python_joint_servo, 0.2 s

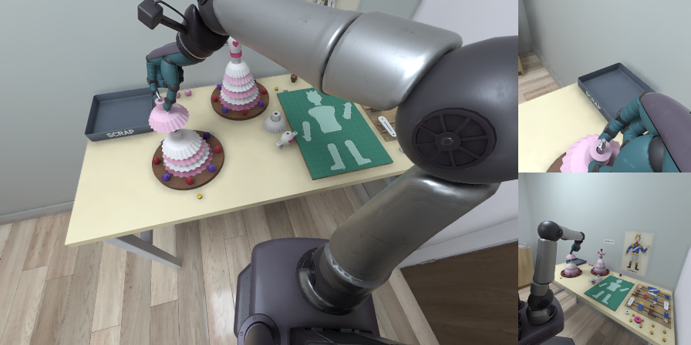R joints 0 11 39 87 31 54 -16, 380 384 224, -38 30 -88, 62 78 0, 10, tips 14 29 124, 15 63 125, 7 45 63, -10 43 56, -22 42 51. Torso joints 436. Base. Camera 9 157 546, 52 2 -86, 3 -100 0
arm.servo_j([-0.007, 0.199, 0.682, 1.520, 0.540, 0.950, -0.288])
arm.gripper.move(0.010)
arm.move_thumb(0.014, 0.029, 0.124)
arm.move_index(0.015, 0.063, 0.125)
arm.move_middle(0.007, 0.045, 0.063)
arm.move_ring(-0.010, 0.043, 0.056)
arm.move_little(-0.022, 0.042, 0.051)
torso.move(0.436)
base.move(0.000, 0.000, 0.000)

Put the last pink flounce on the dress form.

arm.servo_j([0.000, 0.235, 0.692, 1.644, 0.578, 0.819, -0.386])
arm.gripper.move(0.000)
arm.move_thumb(0.014, 0.037, 0.122)
arm.move_index(0.016, 0.055, 0.123)
arm.move_little(-0.021, 0.041, 0.051)
